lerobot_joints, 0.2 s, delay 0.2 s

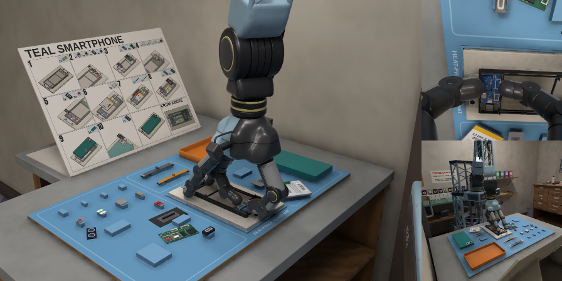R joints 31 28 -7 134 12 19 -28, 425 -280 891, 1 0 -100, 93 -36 1, 16, tips 0 -21 158, 30 110 168, 0 18 160, -30 114 166. Torso joints 527. Camera 226 430 1308, 33 -87 -37, -94 -35 0
{"j1.pos": 31.1, "j2.pos": 27.7, "j3.pos": -7.4, "j4.pos": 133.7, "j5.pos": 11.8, "j6.pos": 18.8, "j7.pos": -27.5, "grip.pos": 11, "thumb_x.pos": 0.0, "thumb_y.pos": -21.4, "thumb_z.pos": 158.2, "index_x.pos": 30.3, "index_y.pos": 110.0, "index_z.pos": 167.9, "middle_x.pos": 0.0, "middle_y.pos": 18.1, "middle_z.pos": 160.4, "ring_x.pos": -30.3, "ring_y.pos": 113.6, "ring_z.pos": 166.2, "t1.pos": 526.8}

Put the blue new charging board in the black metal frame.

{"j1.pos": 31.1, "j2.pos": 27.7, "j3.pos": -7.4, "j4.pos": 133.6, "j5.pos": 11.8, "j6.pos": 19.0, "j7.pos": -27.5, "grip.pos": 13, "thumb_x.pos": 0.0, "thumb_y.pos": -22.4, "thumb_z.pos": 158.2, "index_x.pos": 30.3, "index_y.pos": 111.7, "index_z.pos": 167.7, "middle_x.pos": 0.0, "middle_y.pos": 20.2, "middle_z.pos": 160.5, "ring_x.pos": -30.3, "ring_y.pos": 113.9, "ring_z.pos": 165.9, "t1.pos": 526.8}
